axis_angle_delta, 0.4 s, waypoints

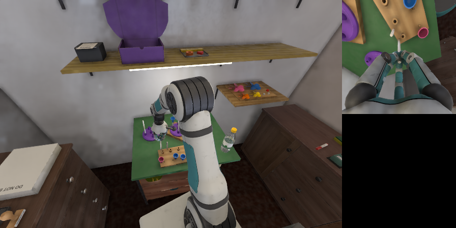R 558 -16 970, 0 0 -100, 11 99 0, 7, tips 0 -10 149, 10 -3 150, 8 10 148, -7 10 148, -10 -3 149. Base. Camera 19 152 1669, 69 -31 -66, -42 -91 0

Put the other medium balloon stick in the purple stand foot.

position: 0.0 0.0 1.0; gripper: 0.0; thumb: 0.0 1.1 -0.7; index: -1.7 0.5 -1.2; middle: -0.8 -1.1 -0.9; ring: 0.9 -1.2 -1.0; little: 1.6 0.5 -1.2
base: 0.0 0.0 0.0
